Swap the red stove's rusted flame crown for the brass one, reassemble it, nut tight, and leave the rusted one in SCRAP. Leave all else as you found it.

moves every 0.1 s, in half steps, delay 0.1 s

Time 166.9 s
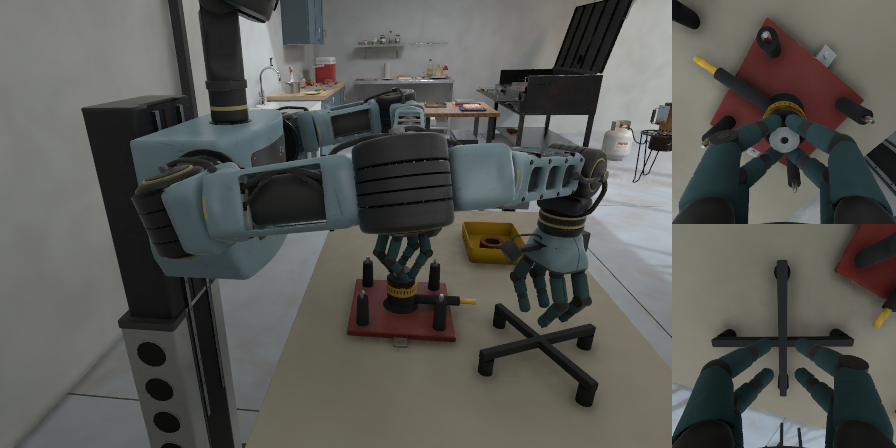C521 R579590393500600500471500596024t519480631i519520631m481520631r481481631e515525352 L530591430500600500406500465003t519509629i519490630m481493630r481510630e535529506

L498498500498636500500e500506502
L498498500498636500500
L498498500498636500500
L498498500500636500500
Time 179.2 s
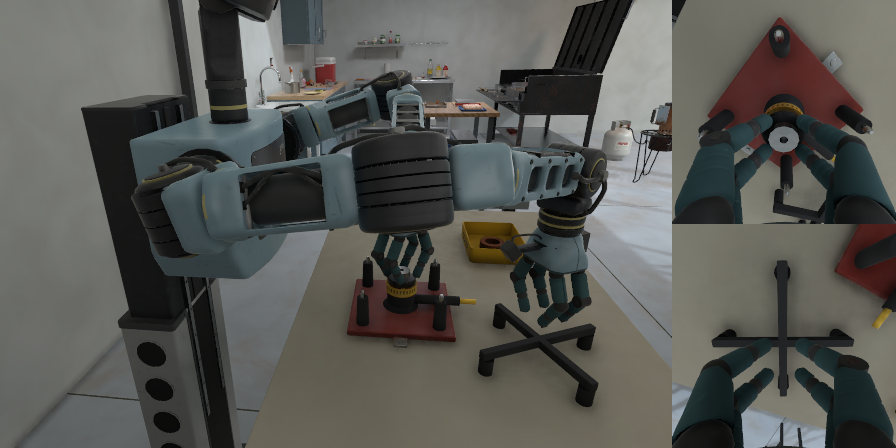C521 R579590393500600500471500596024t519480631i519520631m481520631r481481631e515525352 L530591430500600499583501555024t519521631i519480631m481479631r481520631e533520505

R498518498 Lt500494500i500505500m500505500r500495500
R497538496
R497556496 Lt500494500i500505500m500505500r500495500
R498562498 Lt500494500i500500499m500505500r500501500
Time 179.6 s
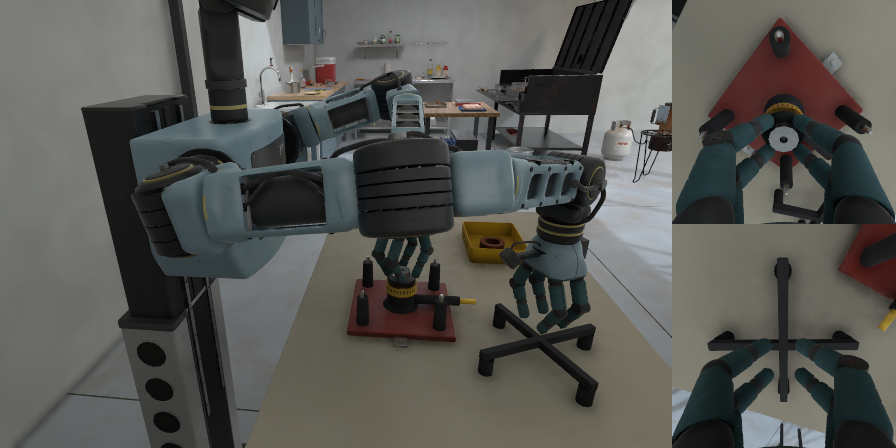C521 R579594393500600500471500596024t519480631i519520631m481520631r481481631e515527352 L530591430500600500583501555018t519516632i519482632m481483631r481518631e533520505

R498554500 Lm500505500
R498540500 L498502498500506500500t500496498i500505498m500504498r500495498
R498522498 L496502499500542500500t500492496i500513496m500510496r500487496
R498510498 L496502499500584500500t500492496i500514496m500511495r500486495
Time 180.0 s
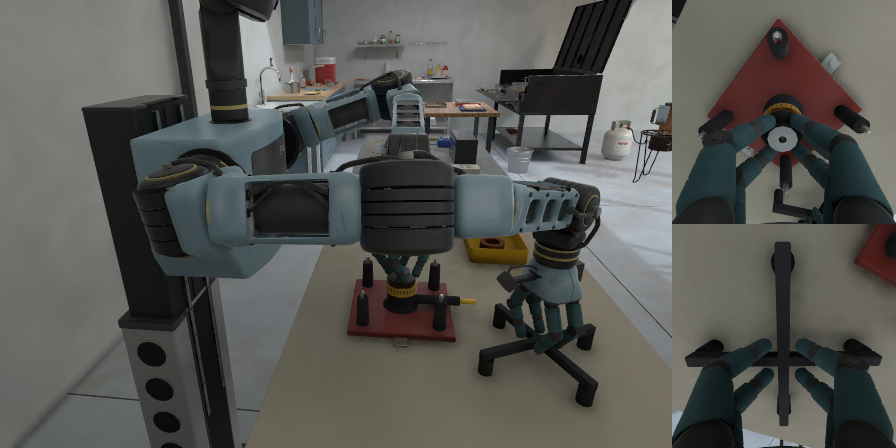C521 R579603393500600500471500596024t519480631i519520631m481520631r481481631e516531352 L530591430500600500585500553011t519513631i519485630m481486631r481515631e533520505

L498500500500616500500t500493497i500511496m500510496r500489496
L498498500498628500500i500511496m500509496r500490496
L498498500498630500500t499493498i500511496m500510496r500489496
L498498500498630500500t499493497i500513494m500511495r500489495
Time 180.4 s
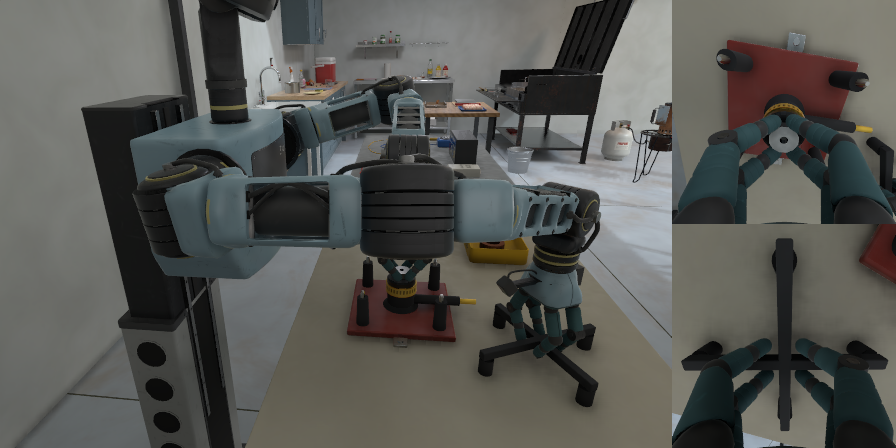C521 R579604393500600500471500596024t519480631i519520631m481520631r481481631e516532352 L530592430499600500600501490004t519509629i519489629m481490629r481510629e534522505

L498498500500630498500t499492497i500514494m500512495r500487495
L498498500500630498500t499491496i500515493m500513494r500486494e502510502
L498498500500630500500
L498498500500630500500
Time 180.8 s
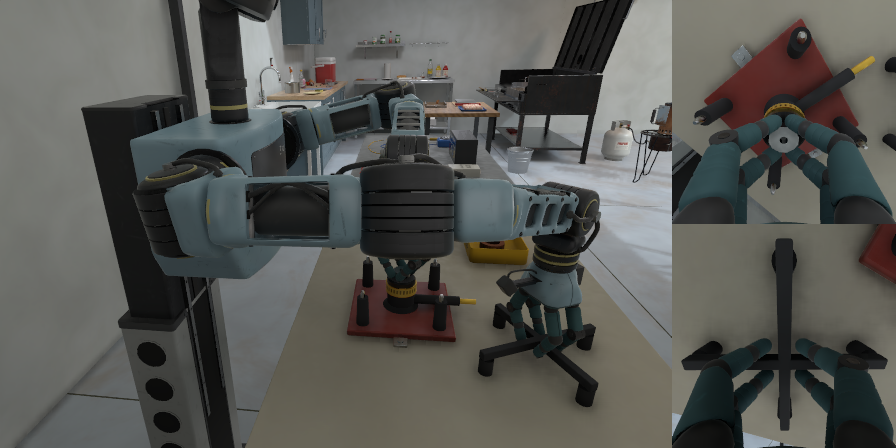C521 R579604393500600500471500596024t519480631i519520631m481520631r481481631e516532352 L530592430500600500564500423002t519508629i519490629m481491629r481509629e535525506

L498498500498630500500
L498498500498630500500
L498498500498628500500e500506502
L498498500500630500500
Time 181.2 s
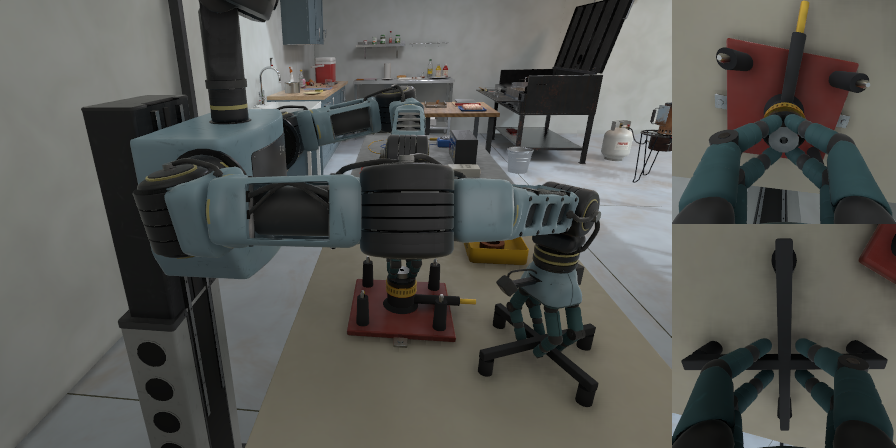C521 R579604393500600500471500596024t519480631i519520631m481520631r481481631e516532352 L530592430500600500492500400002t519508629i519490629m481491629r481509629e535528506

L498498500500630500500
L500498500500630500500t499494498i500513495m500510496r500489495
L500498500500630500500t499493497i500515493m500512494r500487493
L498498500500630500500t499494497i500513494m500510495r500488494
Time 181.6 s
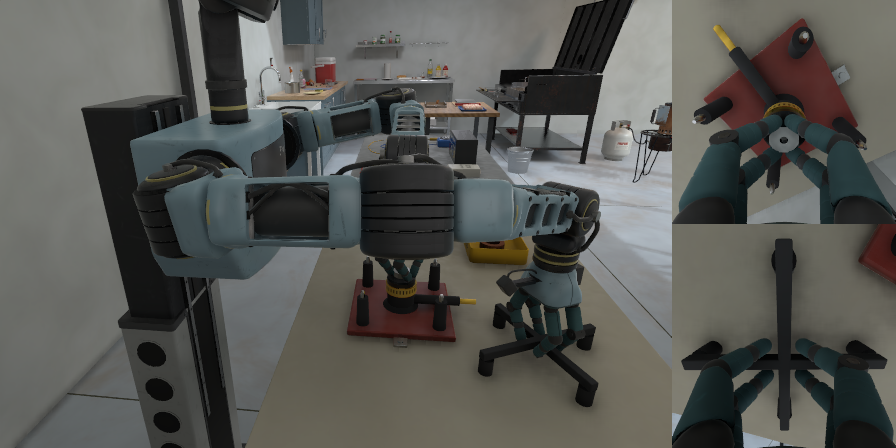C521 R579603393500600500471500596024t519480631i519520631m481520631r481481631e516532352 L530592430500600500424500435002t519508629i519490630m481491629r481509630e535529506

L498498500500630500500t499493496i500514493m500512494r500486493
L498498500500630502500t499492496i500515492m500513494e501504504
L498498500500630502500t499496498i500510496m500508497r500491496
L498498500500630502500t499495498i500512495m500508496r500489495
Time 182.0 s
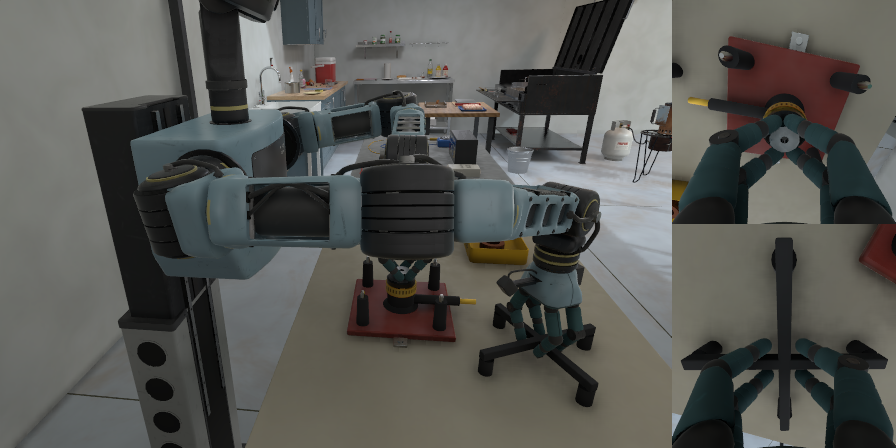C521 R579604393500600500471500596024t519480631i519520631m481520631r481481631e516532352 L530592430500600500400500506001t520507629i519490629m481493629r481510630e535531506

L496498499500632500500t498494498i500514494m500509496r500486494
L494498501500624500500t498494497i500516493m500508495r500485493
L494498501500590500500t497495498i500516493m500507496
Lt497499500i500513496m500502499r500489496
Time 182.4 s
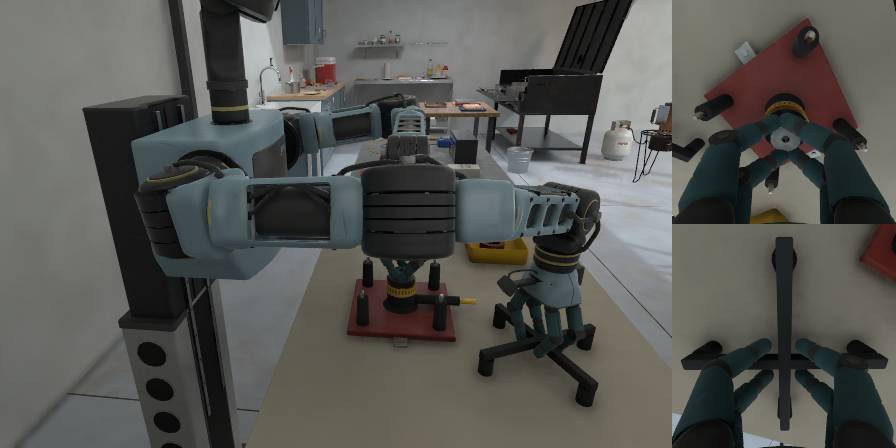C521 R580604393500600500471500596024t519480631i519520631m481520631r481481631e516532352 L530592430501600500431501572000t522501627i519490629m481499627r481509629e535532506

Lt497504503i500510497m500498501r500492497
Lt497507504i500508498m500495502r500494498
Lt497508504i500506499m500494502r500496499
Lt498508504i500505499m500493503r500496499
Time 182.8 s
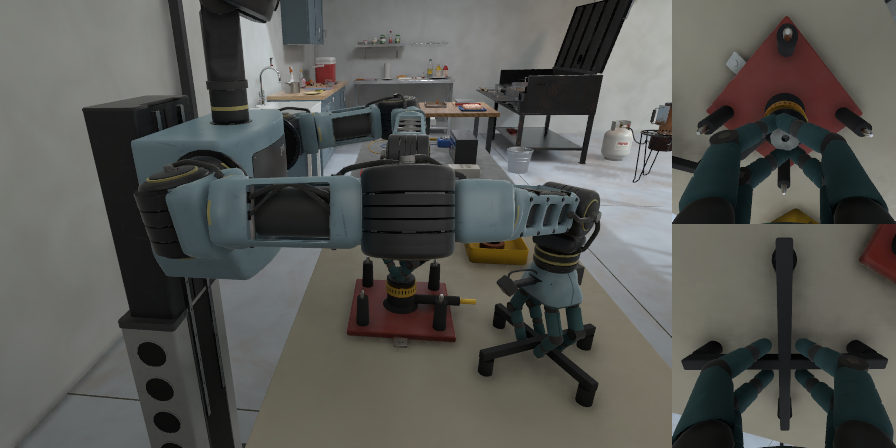C521 R579604393500600500471500596024t519480631i519520631m481520631r481481631e516532352 L530591430500600500440500580000t521499626i519489631m481499627r481511631e536533507

Lt498512504i500500499m500489503r500500499
Lt498520505i500492500m500481504r500509500
Lt498525504i500486500m500477503r500514500
Lt498526504i500486500m500483501r500514500
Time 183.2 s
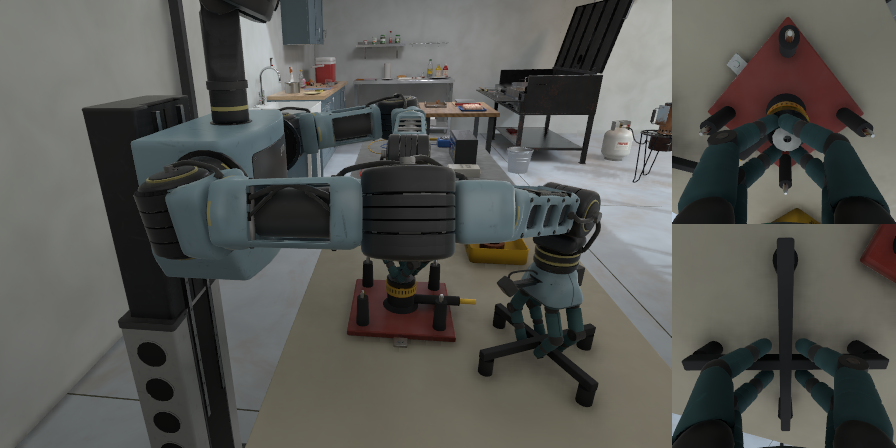C521 R579604392500600500471500596024t519480631i519520631m481520631r481481631e516532352 L530591429500600500440500580002t520504627i519485631m481487630r481516631e536532506

Lt499522502i500491500r500511500
Lt499507500m500496500r500504500
Lt499500500
Lr500499500
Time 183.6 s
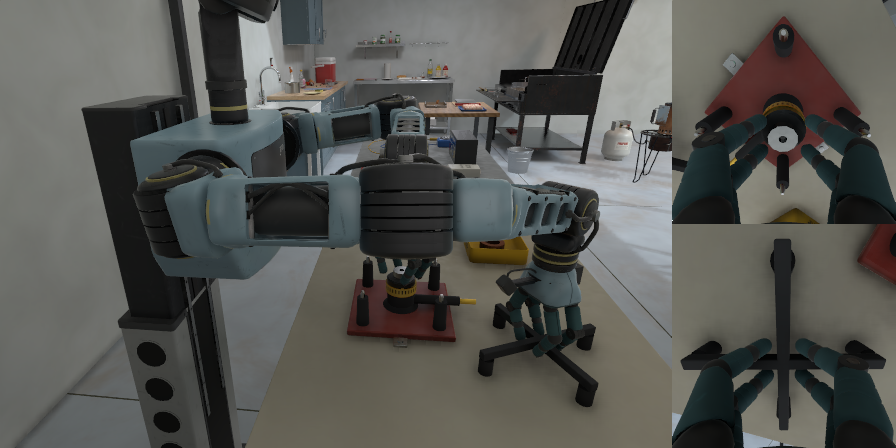C521 R579603393500600500471500596024t519480631i519520631m481520631r481481631e516532352 L530591431500600500441500580039t519529631i519474631m481474631r481527631e535533506

Lt500498500
L498498500500494500500t500496500i500505500m500504500r500495500
L498500500500460500500t500496500
L498500500500420500500t500496500m500504500r500495500
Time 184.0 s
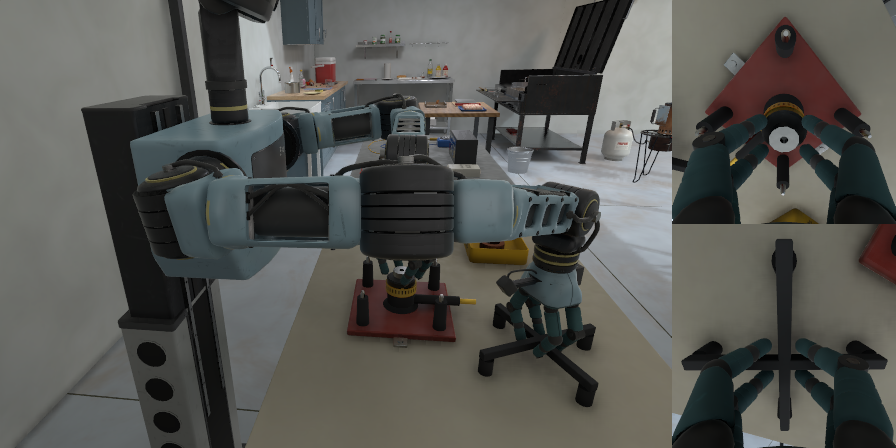C521 R579604393500600500471500596024t519480631i519520631m481520631r481481631e516532352 L530591430500600500439500579033t518525631i519476631m481476631r481525631e536533506

L498500500500392500500t500500501i500501500m500501500r500499500e500492498
L498498500500388500500t500496500i500506499m500506499r500494499
L498498500500420500500t500497500i500501500m500502500r500499500
L496500501500458500500t500495498i500507498m500507498r500493498
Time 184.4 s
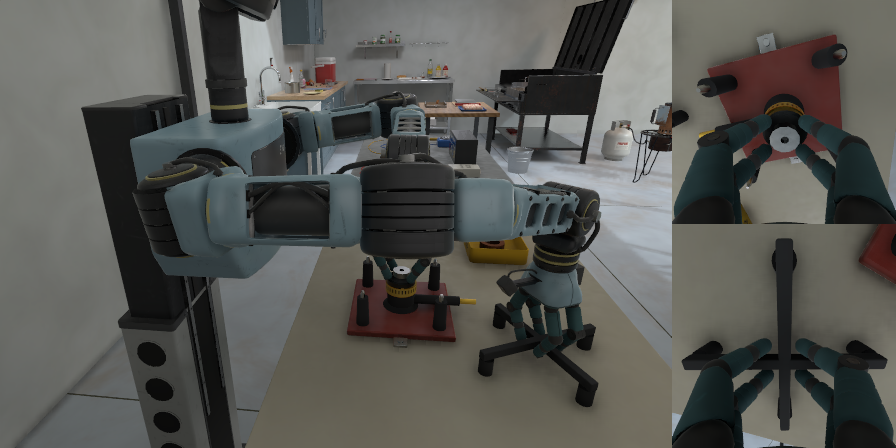C521 R579604393500600500471500596024t519480631i519520631m481520631r481481631e516532352 L530592430500600500405500531025t518522631i519480631m481480630r481520631e536531506

Lt500499500i500499501m500499501r500501501
L498500500i500498501
Lt500501501r500503501
hold
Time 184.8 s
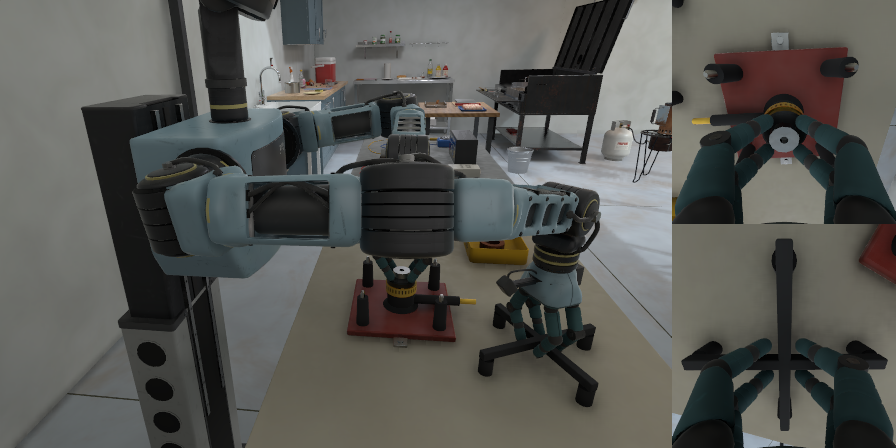C521 R579604393500600500471500596024t519480631i519520631m481520631r481481631e516532352 L530591430500600500402500520023t518520631i519481631m481481631r481518631e536531506

Lr500503501
Lt500495500i500505500m500505500r500496500
hold
L498500500500498498500t500495500i500505500m500501500r500495500
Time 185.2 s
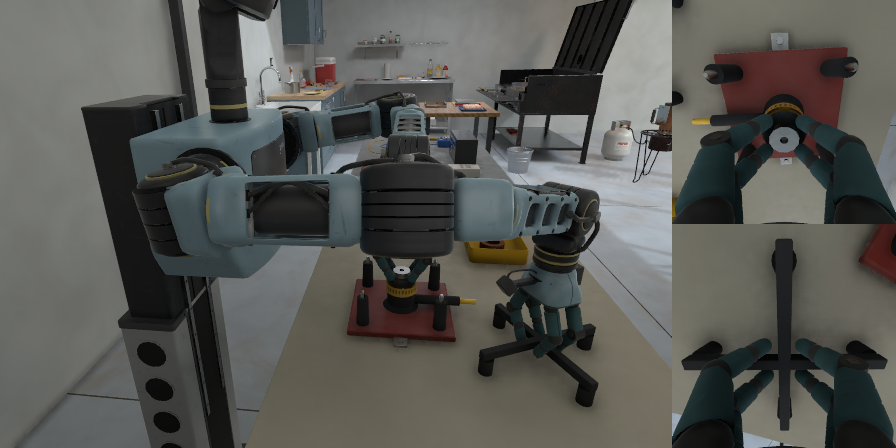C521 R579604393500600500471500596024t519480631i519520631m481520631r481481631e516532352 L530591430500600500402500521021t518519631i519482631m481480632r481519631e536531506

Lt500494500i500506500r500495500
L498502502500500500500t500494499r500495500
Lt500496498i500505498m500506498r500496498
L498502502500524500500t500494497i500512495m500513496r500490496
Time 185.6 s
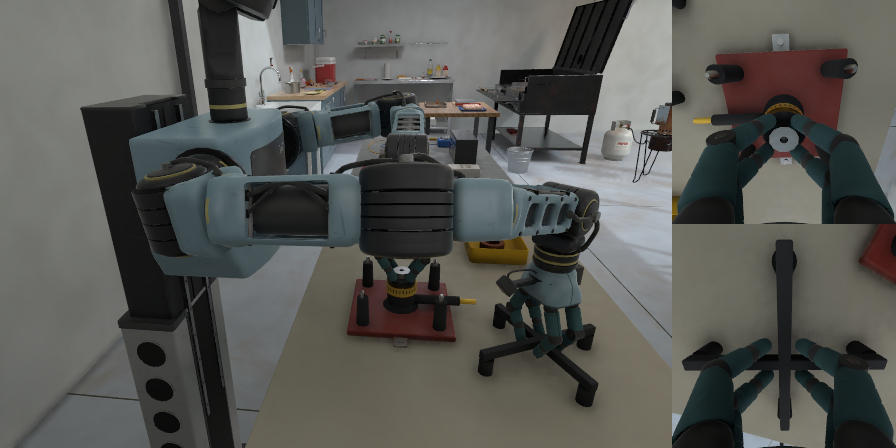C521 R579604393500600500471500596024t519480631i519520631m481520631r481481631e516532352 L530591430500600500402500520013t519513631i519484632m481481631r481514631e535531506

L498502502500564500500t500493497i500514494m500515495r500487495
L498502502500602500500t500493498i500514495m500512496r500487495
L498500500500622500500t500494498i500511496m500510496r500488495
L498500500500628500500i500512495m500509496e500500500
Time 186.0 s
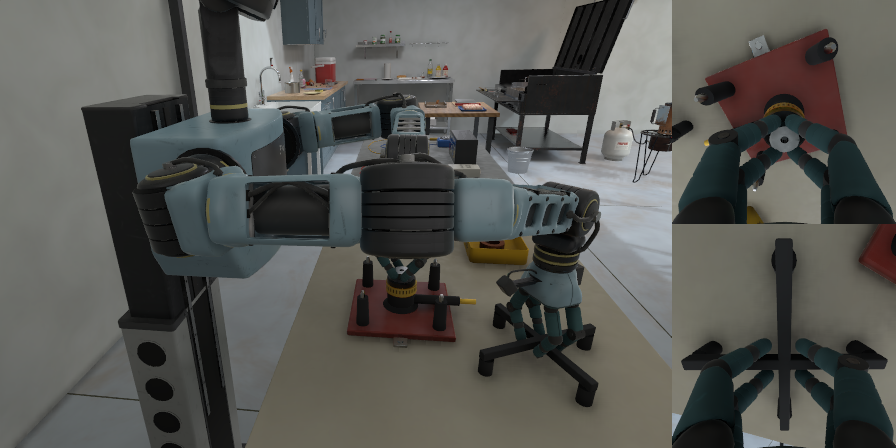C521 R579604393500600500471500596024t519480631i519520631m481520631r481481631e516532352 L530592430500600500417500556003t520508629i519489630m481492629r481511630e536532507

L496498501500628500500t498495498i500514494m500510496r500486494
L496498503500606500500i500515493m500511495r500484493
L496500503500566500500t498496498i500517492m500510495r500483492
Lt497499500i500515493m500506497r500486494
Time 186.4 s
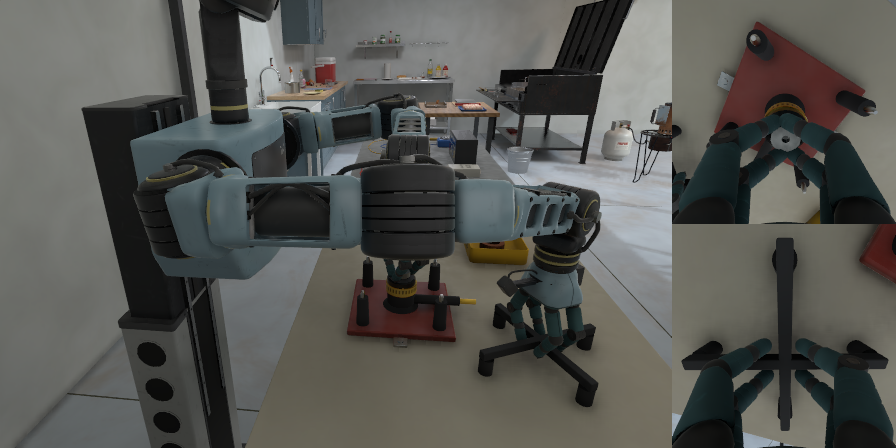C521 R580604392500600500471500596024t519480631i519520631m481520631r481481631e516532352 L530592430500600500471500596000t522502627i519490630m481498627r481509629e536532506

Lt497500501i500513495m500503499r500488496
Lt497502502i500511497m500501500r500491497
Lt497504502i500508498m500499501r500494498
L496500503t497505502i500507498m500498501r500496498
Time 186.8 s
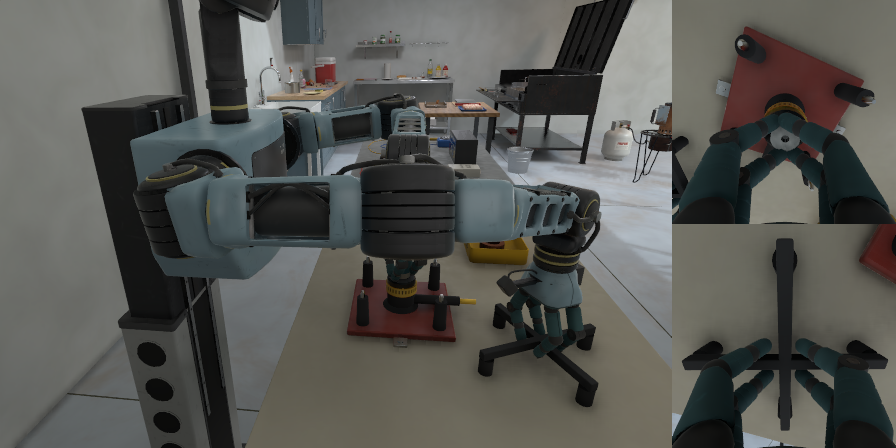C521 R579604392500600500471500596024t519480631i519520631m481520631r481481631e516532352 L530591430500600500478500598000t522502627i519489631m481497628r481508630e536532507

Lt497505502i500507498m500497501r500496499
Rt500505500i500496500m500495500r500504500 Lt498506503i500505499m500495502r500498500
R496498503 Lt498515504i500494501m500485503r500508501
Rt500505500i500496500m500495500r500504500 Lt498530505i500478502m500469504r500524502
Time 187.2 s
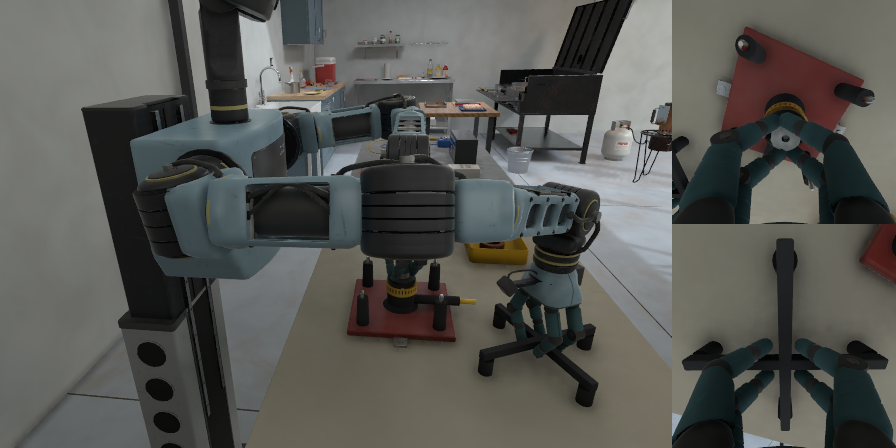C521 R579604392500600500471500596020t519482631i519518631m481518631r481482631e516532352 L530591430500600500478500598000t522503628i519489631m481496629r481510631e536532506

Rt500505500i500496500m500495500r500504500 Lt497537503i500469500m500462502r500532500
Rt500505500i500496500m500495500r500504500 L496500503t499531499i500469499m500471500r500531499
Rt500505500i500496500m500495500r500504500 L498494500t499516498i500483498r500518498
Rt500500499i500496500m500500499r500499500 L498482500t499506499i500494499m500493499r500507499
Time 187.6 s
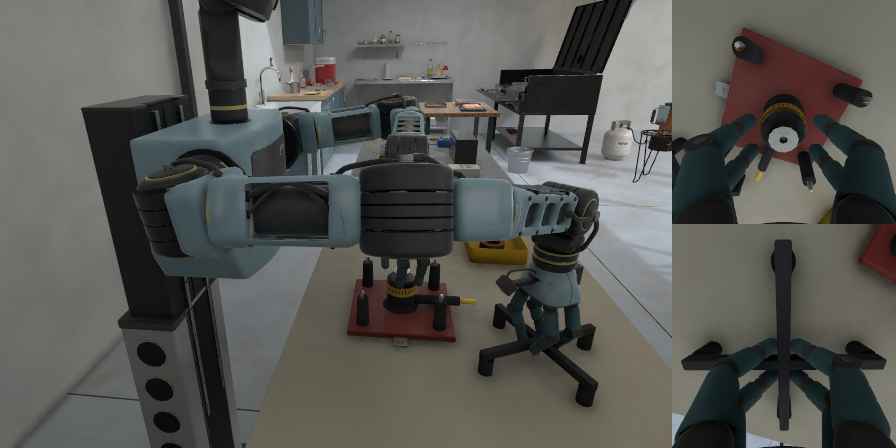C521 R579603393500600500471500596011t519487632i519514631m481513631r481486631e516532352 L530591430500600500479500598065t519541631i519460632m481461632r481540631e536533507

Rt500508497i500491497m500490496r500509497 L498460502t499500500r500501500
R498498502t500517492i500477488m500475487r500523488 L502442512500494500500
R498492502t500525486i500466477m500465477r500534478 L508432535500480500500
R496480503500506500500t500525485i500465476m500464476r500534477 L514434565500464500500
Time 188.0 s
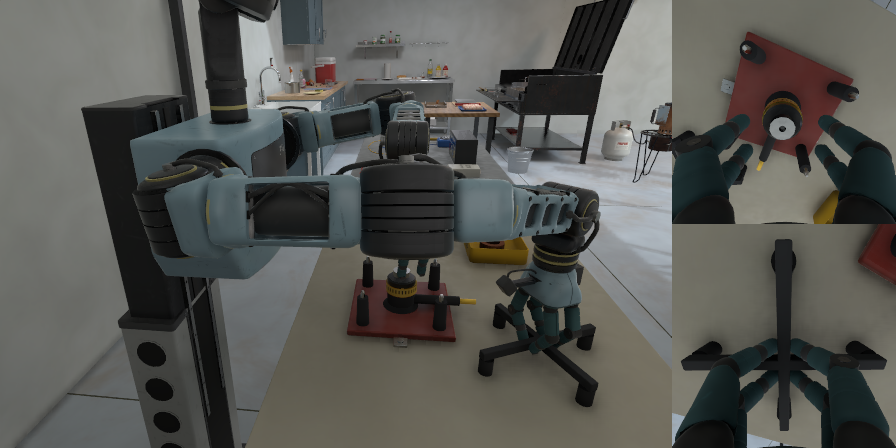C521 R579604393500600500471500596007t519489631i519512631m481512631r481488630e516532352 L530584431500600500477500597070t518543631i519457631m481457631r481544631e535530507

R494458503500520500500 L522444596500456500500
R491434506500532500500e494464501 L527454615500452500500
R482410513500542498500t500524486 L529460627502452500500
R471392521500544500500r500534477 L529462629502452500500
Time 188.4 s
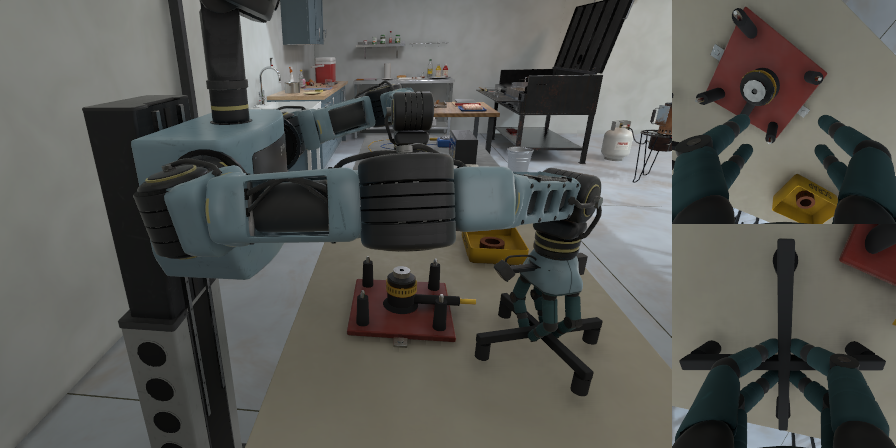C521 R579597393500600500483500599006t519489630i519512631m481511631r481488630e516529351 L534575447500600499453501588070t518543631i519457631m481457631r481543631e530527521

R453388534500546500500 L529464629502452502500e429500599
R435402547500546500500 L529464627502452502500
R417430562500546500500 L528466623502452502500
R404456570500544500500e484458501 L526468613502452500500
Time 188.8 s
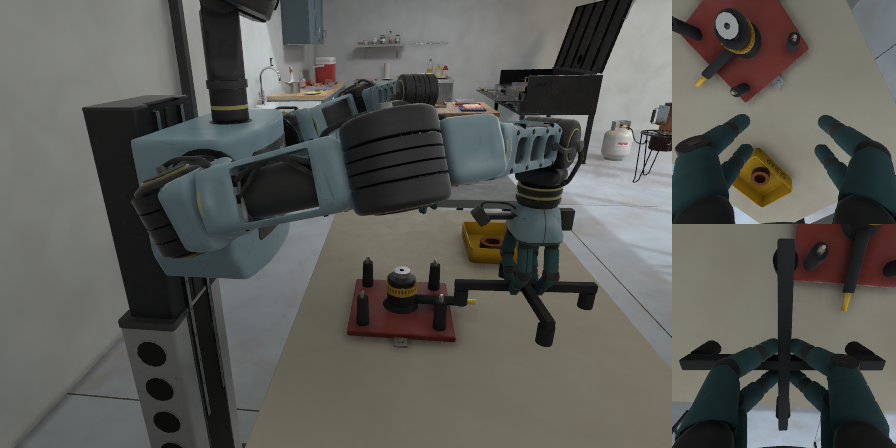C521 R571580400501600500510500599006t519489630i519512631m481511631r481488630e512519350 L540569469500600499430500572070t518543631i519457631m481457631r481543631e518527539

R397476575500544502500e487462506 L521474592502452500500
R393486578500546502500e490464514 L514482565502456500500
R391490578500546502500e493466519 L508490535502470500500
R391490578500546502500e494466527
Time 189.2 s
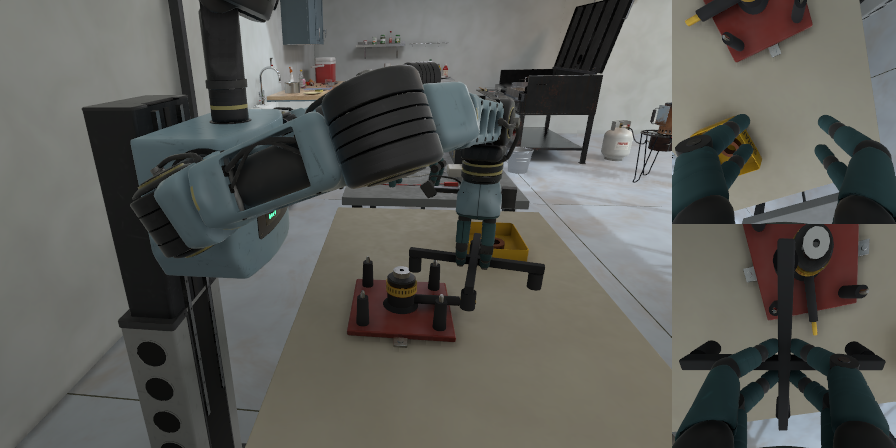C521 R554576413500600500536500593006t519489630i519512631m481511631r481488630e510512350 L544565484500600499413500550070t518543631i519457631m481457631r481543631e507529549

R393490578502544502500e493466534
R398492573502544500500e494466537
R413500561502546500500e496472537
R434512545500546500500e499482535
